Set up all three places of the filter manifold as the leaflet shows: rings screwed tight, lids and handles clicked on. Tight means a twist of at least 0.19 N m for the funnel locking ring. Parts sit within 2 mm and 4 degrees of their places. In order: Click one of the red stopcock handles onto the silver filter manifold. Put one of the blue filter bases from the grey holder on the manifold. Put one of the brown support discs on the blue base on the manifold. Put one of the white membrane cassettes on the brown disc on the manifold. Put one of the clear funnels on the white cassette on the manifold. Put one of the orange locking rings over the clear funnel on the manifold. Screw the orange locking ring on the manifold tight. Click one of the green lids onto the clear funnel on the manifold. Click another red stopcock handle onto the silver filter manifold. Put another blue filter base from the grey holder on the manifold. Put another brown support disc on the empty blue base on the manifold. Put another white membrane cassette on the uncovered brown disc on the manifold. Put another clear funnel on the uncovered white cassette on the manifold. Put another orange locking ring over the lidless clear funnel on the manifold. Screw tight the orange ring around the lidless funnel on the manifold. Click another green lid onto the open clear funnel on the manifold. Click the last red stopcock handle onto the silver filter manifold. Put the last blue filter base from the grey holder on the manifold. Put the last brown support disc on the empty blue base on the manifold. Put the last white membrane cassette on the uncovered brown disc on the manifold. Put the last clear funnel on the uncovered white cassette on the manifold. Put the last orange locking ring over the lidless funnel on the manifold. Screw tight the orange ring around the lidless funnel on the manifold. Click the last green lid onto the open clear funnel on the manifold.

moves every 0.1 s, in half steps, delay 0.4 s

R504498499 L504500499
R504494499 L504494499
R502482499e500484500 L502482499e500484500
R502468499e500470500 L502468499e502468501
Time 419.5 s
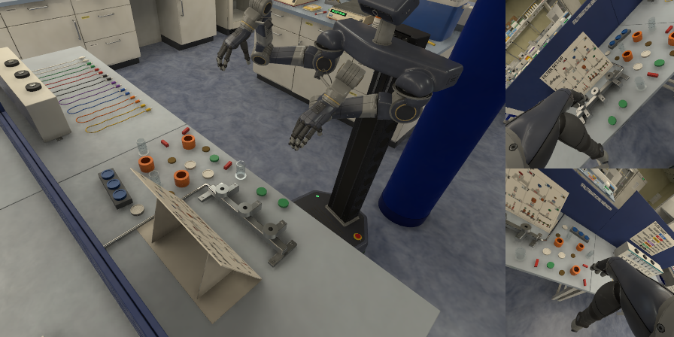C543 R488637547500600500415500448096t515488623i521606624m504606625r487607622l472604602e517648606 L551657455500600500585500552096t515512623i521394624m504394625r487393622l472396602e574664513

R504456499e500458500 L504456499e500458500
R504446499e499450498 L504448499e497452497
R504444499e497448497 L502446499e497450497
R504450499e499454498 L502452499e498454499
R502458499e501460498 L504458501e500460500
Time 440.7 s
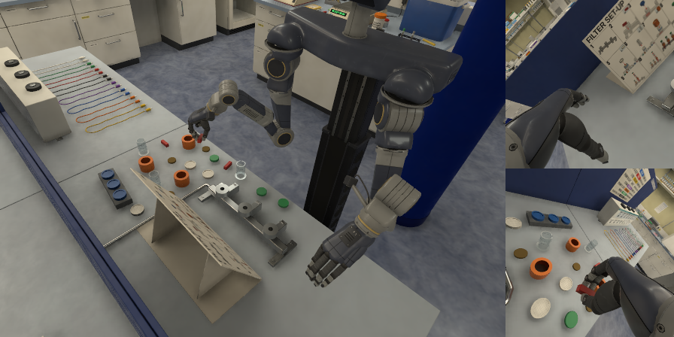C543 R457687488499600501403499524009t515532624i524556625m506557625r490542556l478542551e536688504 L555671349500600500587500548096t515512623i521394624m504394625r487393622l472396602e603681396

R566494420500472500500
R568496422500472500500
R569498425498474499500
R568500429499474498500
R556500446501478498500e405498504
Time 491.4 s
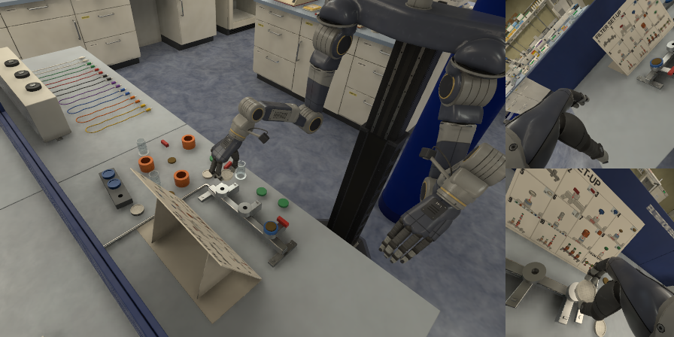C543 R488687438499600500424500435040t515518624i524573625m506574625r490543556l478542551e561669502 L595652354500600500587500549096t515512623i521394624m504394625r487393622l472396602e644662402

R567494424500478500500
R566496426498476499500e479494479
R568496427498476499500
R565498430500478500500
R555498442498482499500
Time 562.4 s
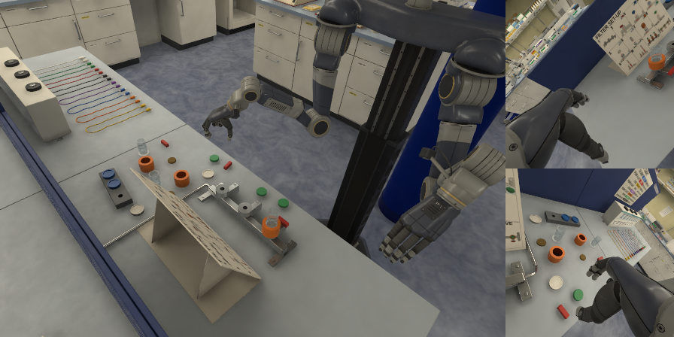C543 R474684489501600500402501519063t515508624i524585626m506586625r490540566l478539559e567668495 L595652354500600500587500549096t515512623i521394624m504394625r487393622l472396602e644662402

R499524504
hold
hold
hold
hold
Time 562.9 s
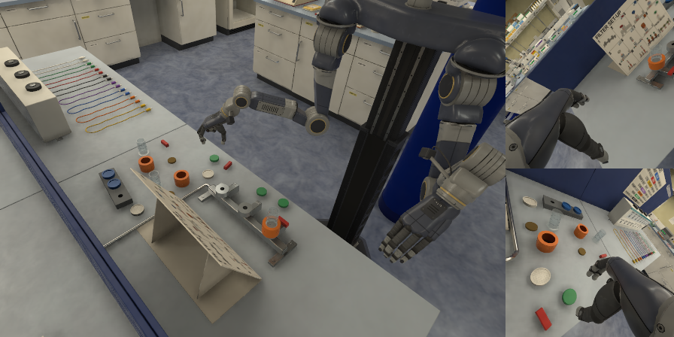C543 R467700501500600500400500509063t515508624i524585626m506586625r490540566l478539559e568669500 L595652354500600500587500548096t515512623i521394624m504394625r487393622l472396602e644662402

R502516499t500503500i500498500m500498500
R503534497t500504500i500499500
R502550499t501509500i500496500m500496500r500500498l501500498
R502558501t500503500i500499500m500499500r500499500l501500500
R502560501t500499500r500500501l500500501
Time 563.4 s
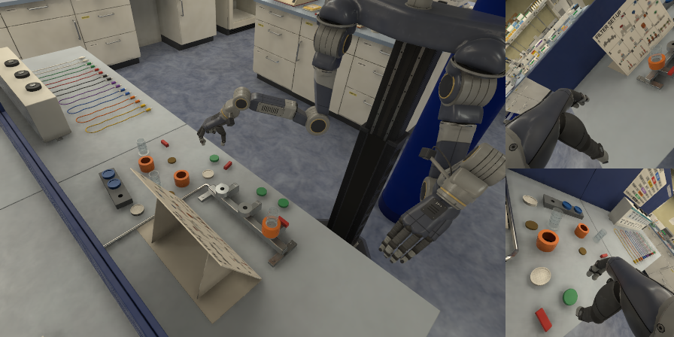C543 R467701501499600500400499509063t515508624i524585626m506586625r490540566l478539559e569669500 L595652354500600500587500548096t515512623i521394624m504394625r487393622l472396602e644662402

R502556501r500500501
R502540501
R502522501
Rt500499500
hold
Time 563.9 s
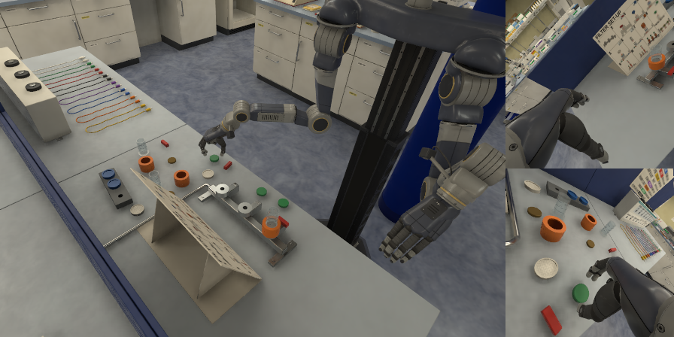C543 R467718500500600500400500509056t515512624i524583626m506583625r490540566l479539560e571669504 L595652354500600500587500549096t515512623i521394624m504394625r487393622l472396602e644662402

R501500502
hold
Rt500505500i500496500m500496500
Rt500512500i500488500m500488500
Rt500512500m500488500
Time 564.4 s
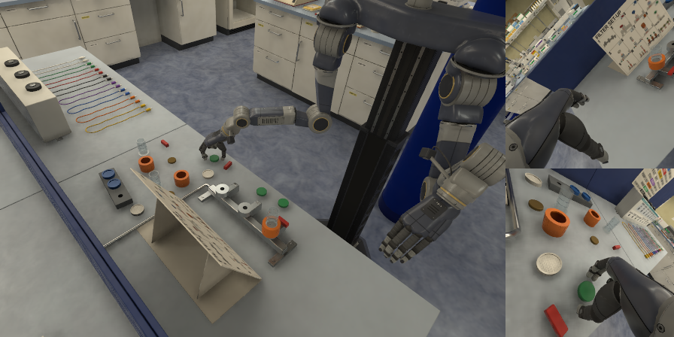C543 R467721500500600500400500509057t515511624i524583626m506583625r490540566l478539560e572669504 L595652354500600500587500549096t515512623i521394624m504394625r487393622l472396602e644662402

Rt500511500i500487500m500488500
Rt500502500i500494500m499500500
Rt500503499i500498499m500499499l501500499
Rt501510498i499497498m500497498r500500497l501500498
Rt502513497i499496498m500495498l501500497
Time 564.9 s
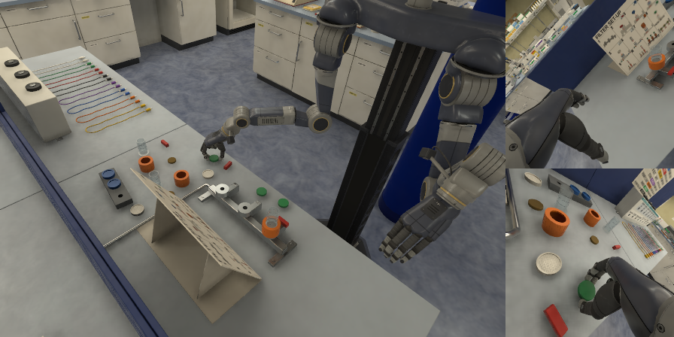C543 R467721500500600500400500509037t515521624i524572626m506573625r490540566l478539560e572669504 L595652354500600500587500549096t515512623i521394624m504394625r487393622l472396602e644662402

Rt501509498i499496499m500496499r500500497
Rt501510498i499494499m500495499r500500497l500500497
Rr500500497
Rm500494499r500500497l500500498
Rr500500497l500501498
